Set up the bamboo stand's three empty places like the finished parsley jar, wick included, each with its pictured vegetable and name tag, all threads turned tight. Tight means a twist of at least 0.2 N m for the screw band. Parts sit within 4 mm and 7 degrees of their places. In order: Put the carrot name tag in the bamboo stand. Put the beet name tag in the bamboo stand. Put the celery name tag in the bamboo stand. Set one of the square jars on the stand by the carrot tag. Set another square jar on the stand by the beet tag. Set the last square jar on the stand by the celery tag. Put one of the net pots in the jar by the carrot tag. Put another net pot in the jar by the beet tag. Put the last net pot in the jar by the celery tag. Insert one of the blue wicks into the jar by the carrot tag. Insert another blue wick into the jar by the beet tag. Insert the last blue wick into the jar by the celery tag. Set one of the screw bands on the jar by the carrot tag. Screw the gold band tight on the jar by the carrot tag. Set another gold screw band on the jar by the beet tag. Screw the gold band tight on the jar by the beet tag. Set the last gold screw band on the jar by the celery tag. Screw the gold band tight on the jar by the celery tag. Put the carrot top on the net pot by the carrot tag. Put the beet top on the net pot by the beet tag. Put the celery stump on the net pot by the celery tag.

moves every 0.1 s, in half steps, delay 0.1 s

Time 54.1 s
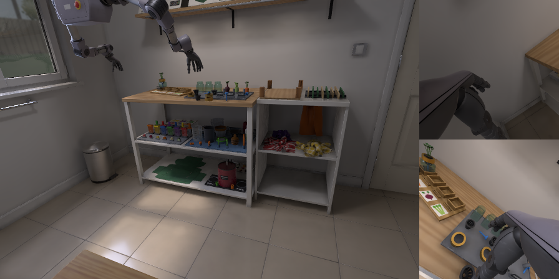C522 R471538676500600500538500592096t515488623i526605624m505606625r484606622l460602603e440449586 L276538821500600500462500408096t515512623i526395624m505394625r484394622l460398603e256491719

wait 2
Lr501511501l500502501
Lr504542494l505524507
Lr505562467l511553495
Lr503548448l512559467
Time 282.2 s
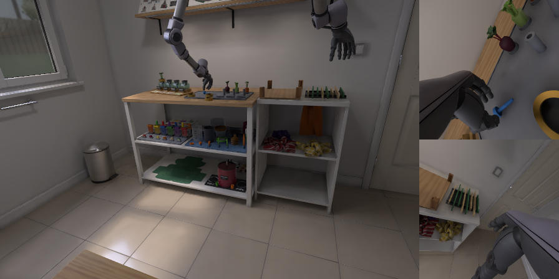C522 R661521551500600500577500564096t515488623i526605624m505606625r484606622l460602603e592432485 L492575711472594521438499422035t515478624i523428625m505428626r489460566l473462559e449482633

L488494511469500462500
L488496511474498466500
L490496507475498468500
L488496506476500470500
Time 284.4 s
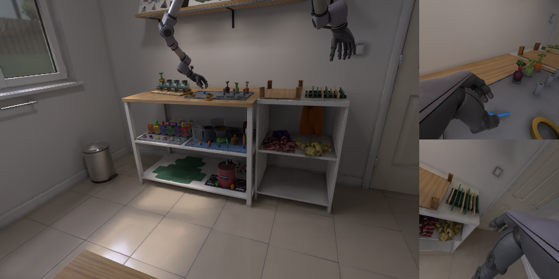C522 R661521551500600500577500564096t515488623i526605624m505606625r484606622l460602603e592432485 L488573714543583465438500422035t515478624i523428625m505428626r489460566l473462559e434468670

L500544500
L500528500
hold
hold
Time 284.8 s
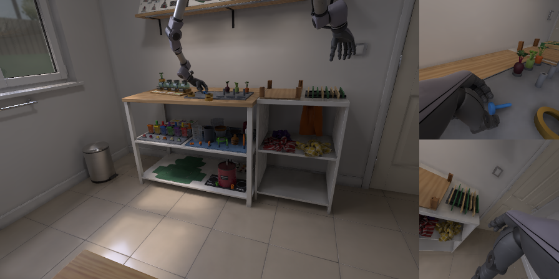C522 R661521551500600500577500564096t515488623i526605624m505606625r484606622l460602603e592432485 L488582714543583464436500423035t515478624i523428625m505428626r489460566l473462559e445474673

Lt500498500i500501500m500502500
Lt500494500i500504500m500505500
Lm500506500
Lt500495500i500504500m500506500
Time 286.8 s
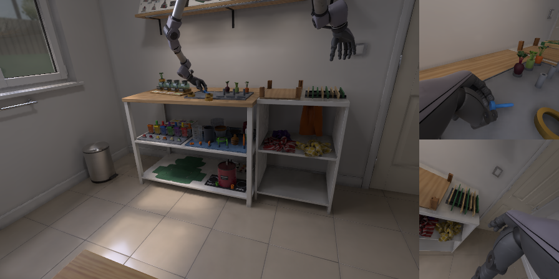C522 R661521550500600500577500564096t515488623i526605624m505606625r484606622l460602603e592432485 L487579714541584465436499423017t515468624i522435625m505438625r488460558l473462554e439472671

L478466531514498531500m500503499r500499499l500499499
L479466533515498530500
L479468533516498532500
L477472534516500532500
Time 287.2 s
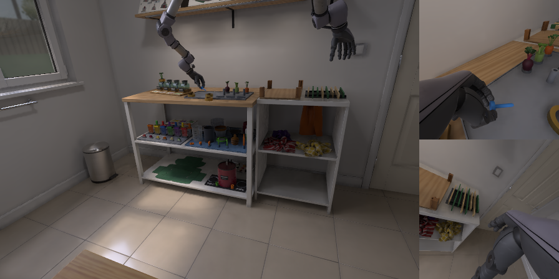C522 R661521551500600500577500564096t515488623i526605624m505606625r484606622l460602603e592432485 L481571722520595474438492422016t514468624i522435625m505438626r488458557l472461552e428466664

L472468537518502536500
L463460541522504543500
L455454545527506549500
L448444549534510554500
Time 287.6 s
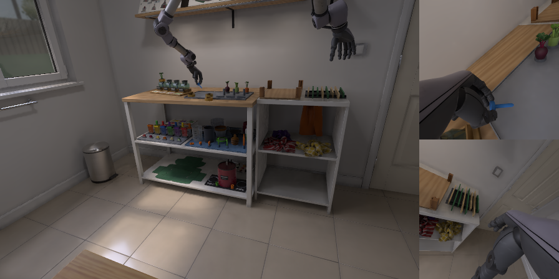C522 R661521550500600500577500564096t515488623i526605624m505606625r484606622l460602603e592432485 L475565729497599485439486422016t514468624i522435625m505438626r488458557l472461552e426465663

L434430551544518561500
L431426546548522554500
L439436531543520541500
L446452518540518531500
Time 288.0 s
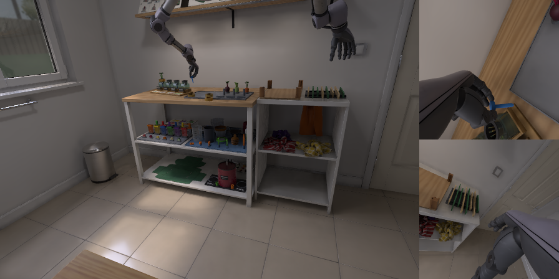C522 R661521551500600500577500564096t515488623i526605624m505606625r484606622l460602603e592432485 L461551740460590515436485424016t514468624i522435625m505438626r488458557l472461552e420459663

L449472510539516523500
L453490499535508516500
L462502492531498509500
L476506492524496503500
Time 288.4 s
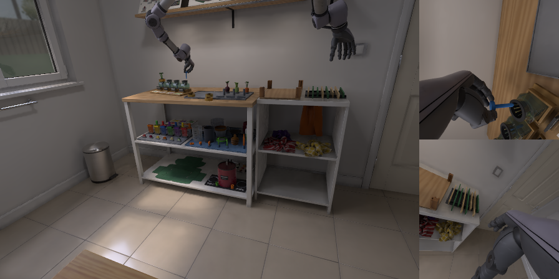C522 R661521551500600500577500564096t515488623i526605624m505606625r484606622l460602603e592432485 L450543743448573544431495428016t514468624i522435625m505438626r488458557l472461552e415454660

hold
hold
hold
L499500498
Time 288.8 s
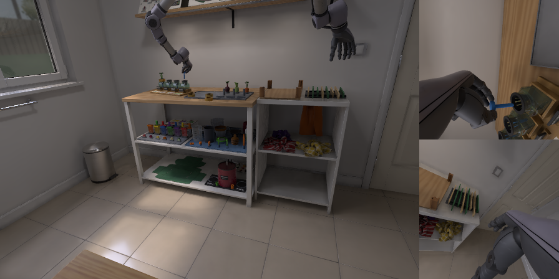C522 R661521551500600500577500564096t515488623i526605624m505606625r484606622l460602603e592432485 L448543742447569549432500426016t514468624i522435625m505438626r488458557l472461552e416455658

hold
hold
hold
L498502501507498496500t502495499i500505499
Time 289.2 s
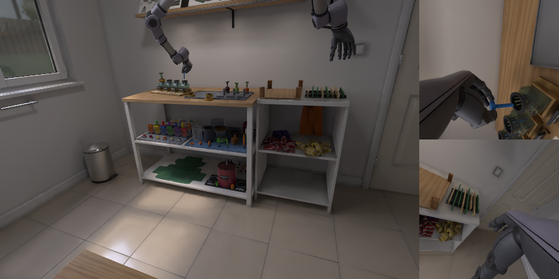C522 R661521551500600500577500564096t515488623i526605624m505606625r484606622l460602603e592432485 L448543742447569549432500426016t514468624i522435625m505438626r488458557l472461552e415455658

L497506499516498492500
L496510497518500491500
L497514499514502493500t501496499i500503499m500501499r500500501
L497530499509500495500l500500501
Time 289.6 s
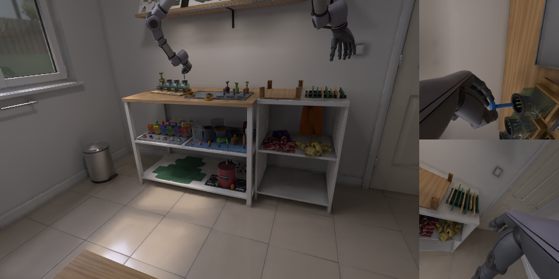C522 R661521550500600500577500564096t515488623i526605624m505606625r484606622l460602603e592432485 L447545742450566555433511427016t515469625i522436625m505439625r488458557l472461552e416456657

L500544500r500500502
L502548499l500500502
L500540500
L500534500
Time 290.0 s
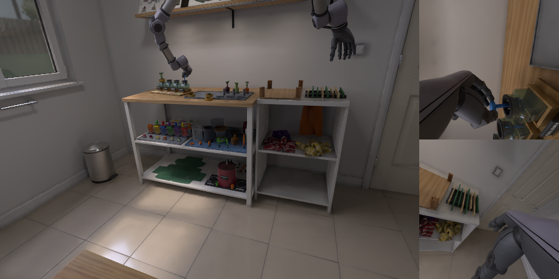C522 R661521551500600500577500564096t515488623i526605624m505606625r484606622l460602603e592432485 L447554742451565557433514427017t515469625i522435625m505438625r488458559l472461554e423464655

L500526500t500497499i500503499
L500514500t500499500i500501500m500501500
Lt501500500i500499500m500499500
Lt500501500
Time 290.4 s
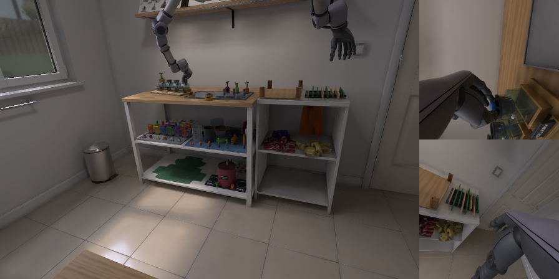C522 R661521551500600500577500564096t515488623i526605624m505606625r484606622l460602603e592432485 L447558742451566557433514427018t515470625i522435625m505438625r488458559l472461554e425466656

Li500499500m500498500
Lt500501500i500499500m500498500
Lt500503500i500497500m500496500
Lt500507500i501494500m500493500r500501503l500501502
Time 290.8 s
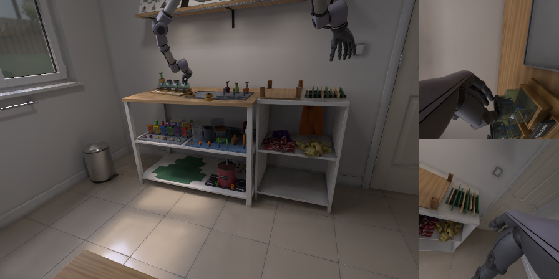C522 R661521551500600500577500564096t515488623i526605624m505606625r484606622l460602603e592432485 L447558742451566557433513427021t515471625i522434625m505436625r488458559l472461554e425466656

Lt500506500r500501505l500501504
Lt500503500i500498500r500501505l500501504
Li500501500l500501503
Lr500501502
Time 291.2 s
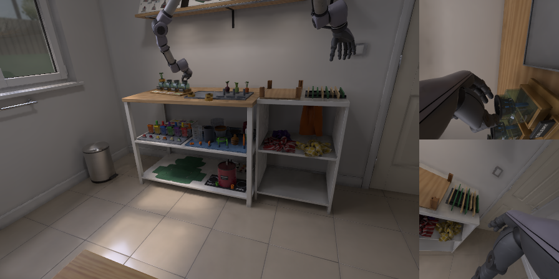C522 R661521550500600500577500564096t515488623i526605624m505606625r484606622l460602603e592432485 L447558742451566557433513427032t515477625i523429625m505430625r489459565l473462559e425466656

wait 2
L501488497
L502476495495502498500t500502500i500498500m500499500
L507476483484504495500t500505500i500495500m500495500
L514488470475506490500t500508500i501492500m500492500
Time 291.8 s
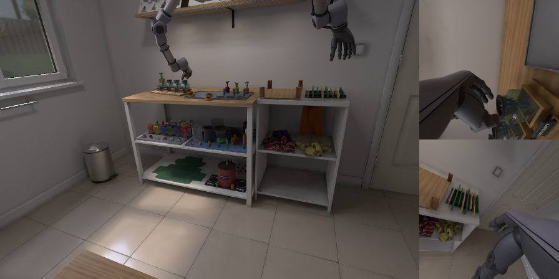C522 R661521550500600500577500564096t515488623i526605624m505606625r484606622l460602603e592432485 L448555742451567556433513427032t515477625i523429625m505429625r489460566l473462559e423464655

L528504459467504488500t500510500i501490500m500490500
L543514451460502487500t500511500i501490500m500489500
L559520448458498488500t500511500i501489500m500489500
L572524443457496490500t500510500i501491500m500491500
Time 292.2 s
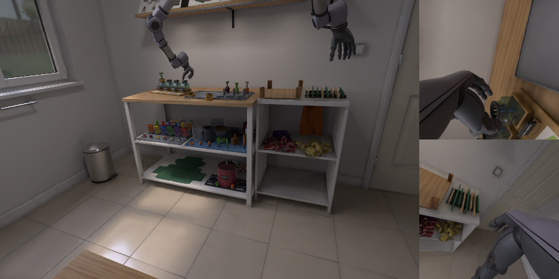C522 R661521551500600500577500564096t515488623i526605624m505606625r484606622l460602603e592432485 L453556733458581541432501427055t515488625i524418625m505418625r489460566l473462559e419460653

L586526439459496489500
L594526434459498489500
L595528427463502489500
L595528423470510486500
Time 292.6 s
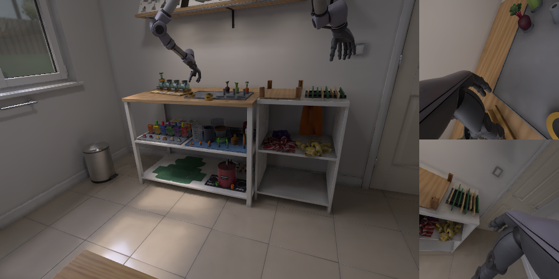C522 R661521551500600500577500564096t515488623i526605624m505606625r484606622l460602603e592432485 L470561720465593514433485427073t515498625i525409625m505409625r489460566l473462559e426468645

L585528416478520482500
L576528410484532477500
L562530406487542471500
L545530408492550466500
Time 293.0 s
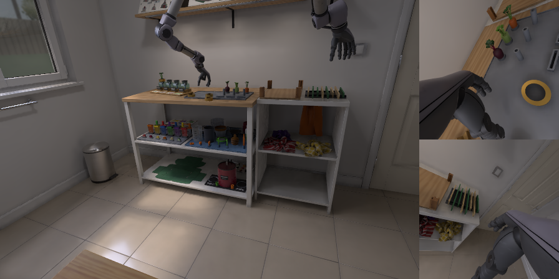C522 R661521551500600500577500564096t515488623i526605624m505606625r484606622l460602603e592432485 L491568700480598501419484443074t515498625i525409625m505409625r489460566l473462559e436475633

L530526427496546471500
L516518452498532479500
L506512472497520486500
L497506490
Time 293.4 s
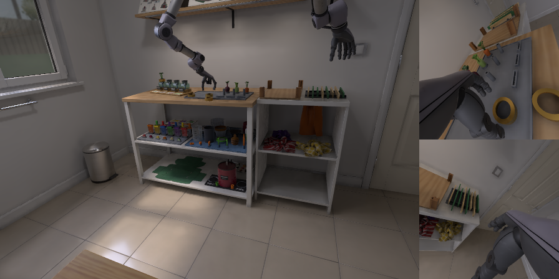C522 R661521550500600500577500564096t515488623i526605624m505606625r484606622l460602603e592432485 L498572687497600502406498467074t515498625i525409625m505409625r489460566l473462559e435474631

hold
hold
L498500501
hold
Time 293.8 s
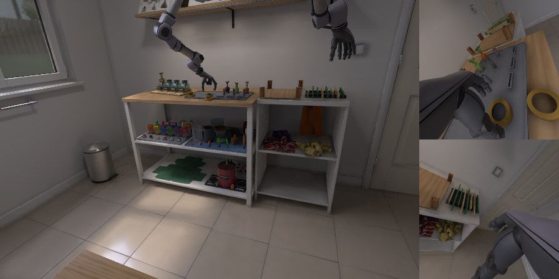C522 R661521551500600500577500564096t515488623i526605624m505606625r484606622l460602603e592432485 L498573685500600501404500470074t515498625i525409625m505409625r489460566l473462559e434473632

hold
L500520500t500499500i500503500m500502500
L500538500498498501500t500497500i499506500m500505500
L502546499m500505500
L502542499t500497500i499505500m500505500
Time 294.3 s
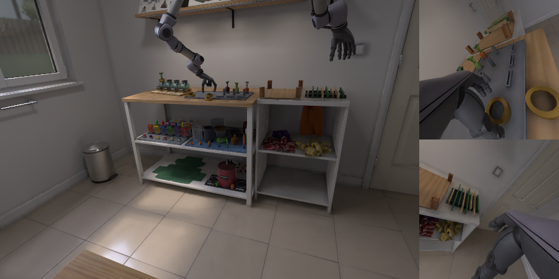C522 R661521550500600500577500564096t515488623i526605624m505606625r484606622l460602603e592432485 L498577685500600500405500470070t515497625i524412625m505411625r489460566l473462559e436475633

L500526500t500497500i499505500m500505500
Lt500497500i500505500m500505500
Lt500497500i500505500m500505500
Lt500497500i500505500m500505500
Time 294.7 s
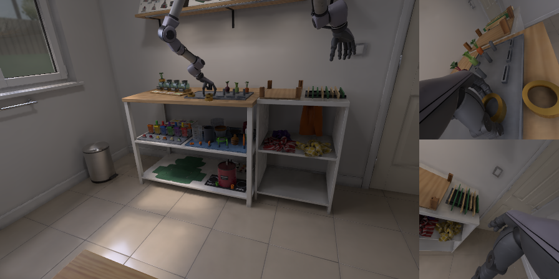C522 R661521551500600500577500564096t515488623i526605624m505606625r484606622l460602603e592432485 L498583685500600500405500470060t515493625i524419625m505418625r489460566l473462559e440477634

Lt500496500i500505500m500505500
Lt500501500i500500501m500505500
Lt500498500i500501500m500501500
Lt500490499i500504499m500503499r500500498l500500499
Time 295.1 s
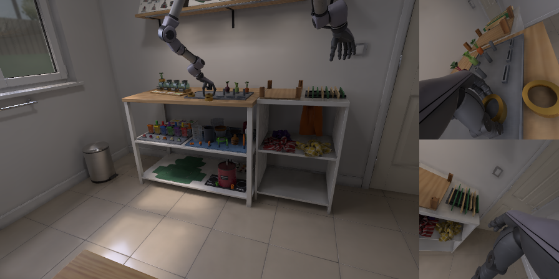C522 R661521551500600500577500564096t515488623i526605624m505606625r484606622l460602603e592432485 L498583685500600500405500470055t515493625i523422626m505423626r489460566l473462559e440477634

Lt501482498i499508498m500506498r500500497l500500497
Lt501482499i499508499m500508498r500500497
L500498500t501481499i499511499m500511498r500500497l500500498
L499482503500496500500r500500497l500500498
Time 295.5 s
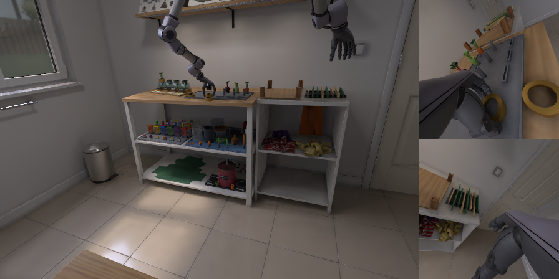C522 R661521551500600500577500564096t515488623i526605624m505606625r484606622l460602603e592432485 L498582685500600500405500470052t515490625i523423625m505423625r489460562l473462556e440477634

L499466507500490500500t501481498r500500497l500500498
L497460520500476500500r500499497l500500498
L496464531500462500500
L496460545500448500500t502481498r500499498l500499498
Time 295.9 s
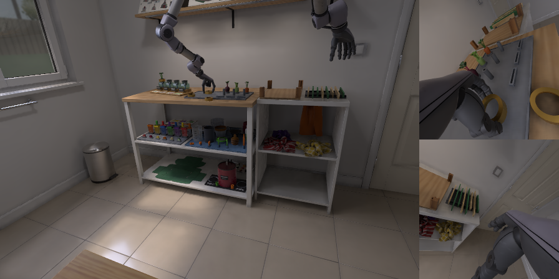C522 R661521550500600500577500564096t515488623i526605624m505606625r484606622l460602603e592432485 L498576688500600500409500458052t514491625i523424626m505424626r488459559l473462554e437475632

L494458550500440500500
L497454555502434499500
L497454555503430501500m500509497r500499499l500499499
L495454556503430501500
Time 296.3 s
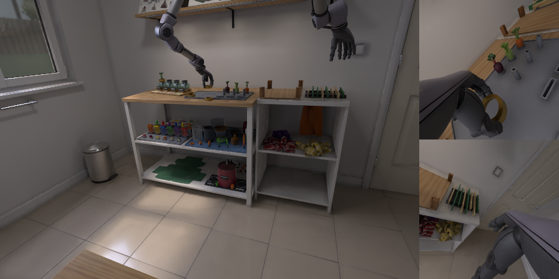C522 R661521551500600500577500564096t515488623i526605624m505606625r484606622l460602603e592432485 L497567698500600499435499424052t515491625i523424626m505424626r488459557l473461552e437474629

L494448564503424501500
L494444568500420500500r500499499l500499499
L494444568500420500500
L493450562501426502500
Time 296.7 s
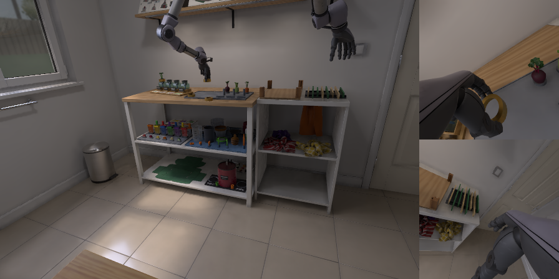C522 R661521550500600500577500564096t515488623i526605624m505606625r484606622l460602603e592432485 L495555713501600499491499400052t515491625i523424626m505424625r488457556l472460551e440477634

L495462547501442502500
L497474533501458502500
L497486517499478503500
hold
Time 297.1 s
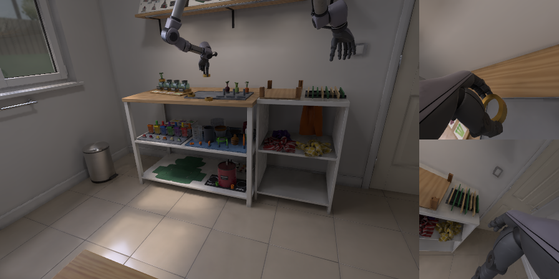C522 R661521551500600500577500564096t515488623i526605624m505606625r484606622l460602603e592432485 L494549720501600500522500402052t515491625i523424626m505424625r488457556l472460551e444480638

hold
hold
B499501500
B496507500
B491517499
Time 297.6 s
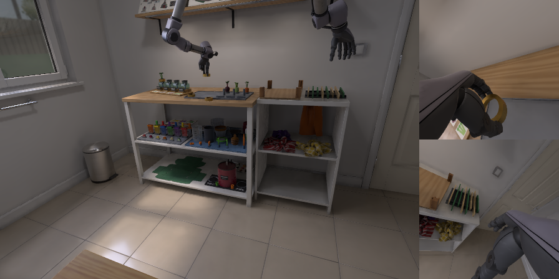C522 R661521551500600500577500564096t515488623i526605624m505606625r484606622l460602603e591432486 L494549721500600499523499403052t515491625i523424626m505424625r488457556l472460551e444480639

B485527498
B480535498
B476543498
B473549497
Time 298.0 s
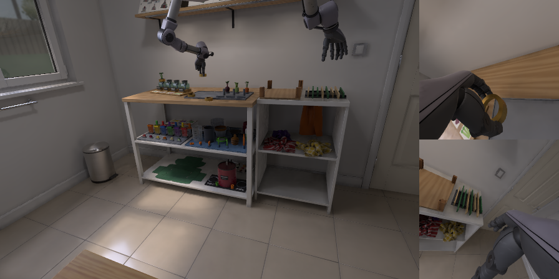C522 R648521555500600500577500564096t515488623i526605624m505606625r484606622l460602603e576432491 L482549725500600499522499402052t515491625i523424626m505424625r488457556l472460551e430480645

B471554497
B469558496
B467561496
B466562496
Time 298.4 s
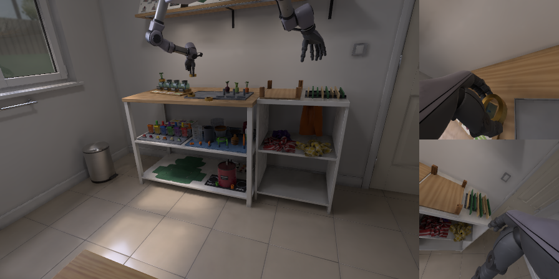C522 R627521562500600500578500563096t515488623i526605624m505606625r484606622l460602603e557432498 L462549734500600499521499402052t515491625i523424626m505424625r488457556l472460551e412480653

B465563497
B467561497
B469557497
B471553497
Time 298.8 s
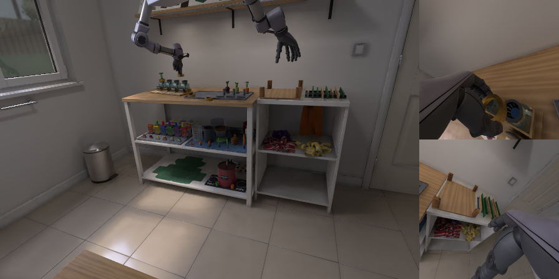C522 R596521573500600500578500562096t515488623i526605624m505606625r484606622l460602603e522432511 L433549747500600499520499402052t515491625i523424626m505424625r488457556l472460551e379480668

B474548497
B478541497
B482534498
B486525499
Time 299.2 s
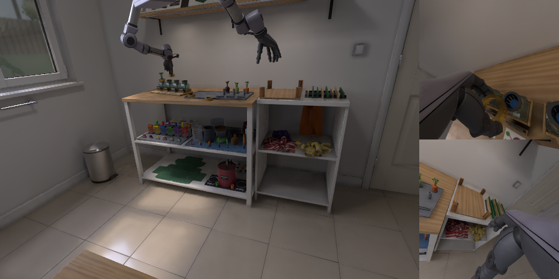C522 R577521580500600500579500561096t515488623i526605624m505606625r484606622l460602603e506432517 L416549755500600499519500402052t515491625i523424626m505424625r488457556l472460551e364480675

B491516499
hold
hold
hold
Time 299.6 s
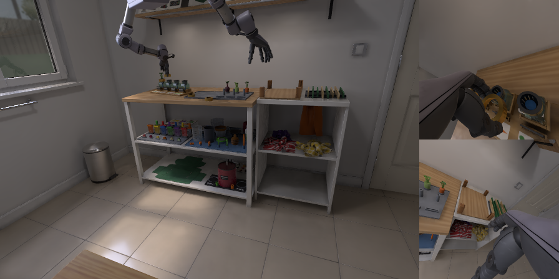C522 R569521583500600500579500561096t515488623i526605624m505606625r484606622l460602603e498432520 L408549759500600499519499402052t515491625i523424626m505424625r488457556l472460551e356480679

hold
hold
hold
L499502512500488500500
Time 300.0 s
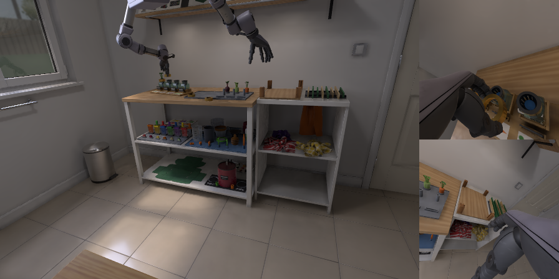C522 R569521583500600500579500561096t515488623i526605624m505606625r484606622l460602603e498432520 L409549759500600499519499402052t515491625i523424626m505424625r488457556l472460551e357480678

L498506523500472500500
L498512541500452500500
L498516553500436500500
L498514555501438502500
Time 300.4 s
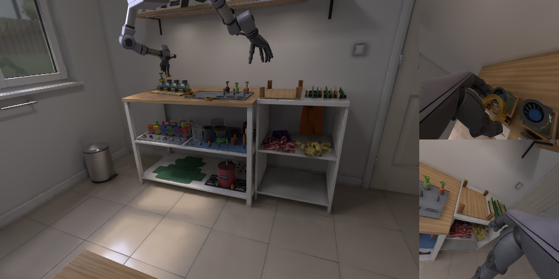C522 R569521583500600500579500561096t515488623i526605624m505606625r484606622l460602603e498432520 L408551765500600499543499410052t515491625i523424626m505424625r488457556l472460551e365484686

L498512546501446502500
L497516530501460502500
L497516521501472502500
L498512510
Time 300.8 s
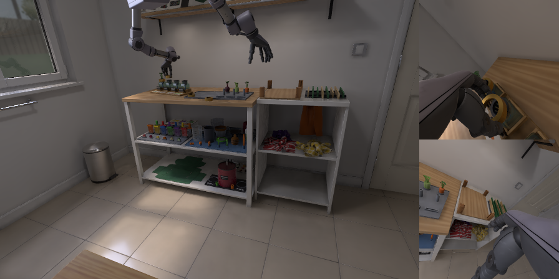C522 R569521583500600500579500561096t515488623i526605624m505606625r484606622l460602603e498432520 L408554773500600500571500430052t515491625i523424626m505424625r488457556l472460551e375486694

L499504503500496500500
hold
hold
hold
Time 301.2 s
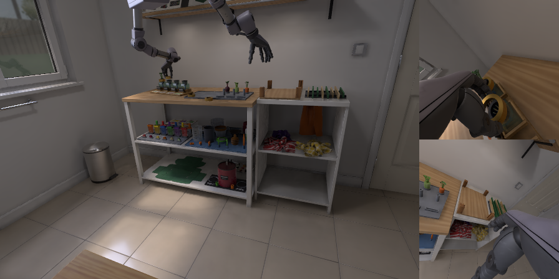C522 R569521583500600500579500561096t515488623i526605624m505606625r484606622l460602603e498432520 L408555774500600500574500433052t515491625i523424626m505424625r488457556l472460551e376486695

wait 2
L505502502501500511500t502478497m500510497
L508502503499502521500i499510498
L513504504498500528500i499511498
L511504504499500530500t502478497
